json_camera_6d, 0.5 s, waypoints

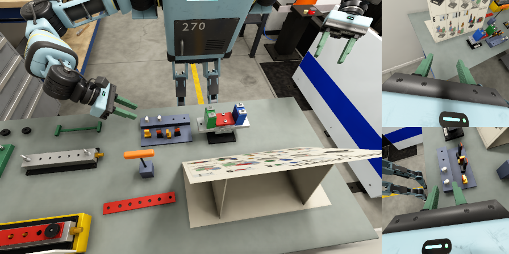R -196 -54 617, 72 32 62, 11 82 -56, 33. L 436 -223 573, -37 92 13, -89 -39 25, 58. Base. Camera 566, 2 -57 -82
{"right": {"position": [-0.196, -0.054, 0.617], "rotation": [0.683, -0.472, -0.558, 0.114, 0.823, -0.556], "gripper": 0.033}, "left": {"position": [0.436, -0.223, 0.573], "rotation": [-0.278, 0.025, -0.960, -0.887, -0.390, 0.247], "gripper": 0.058}, "base": [0.000, 0.000, 0.000]}

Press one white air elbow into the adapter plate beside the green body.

{"right": {"position": [-0.170, -0.038, 0.644], "rotation": [0.683, -0.471, -0.558, 0.113, 0.824, -0.556], "gripper": 0.033}, "left": {"position": [0.436, -0.223, 0.573], "rotation": [-0.288, 0.028, -0.957, -0.883, -0.395, 0.254], "gripper": 0.058}, "base": [-0.001, 0.000, 0.000]}
